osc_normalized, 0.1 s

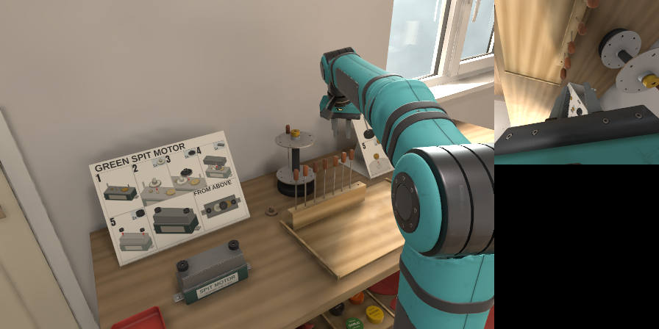R 655 -258 264, 21 -24 -95, 73 69 -1, 27. Base. Camera -115 296 651, 85 -27 -46, -34 -94 -8

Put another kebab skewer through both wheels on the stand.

[-0.021, -0.021, -0.032, 0.007, 0.000, 0.002, 0.52, 0.000, 0.000, 0.000]
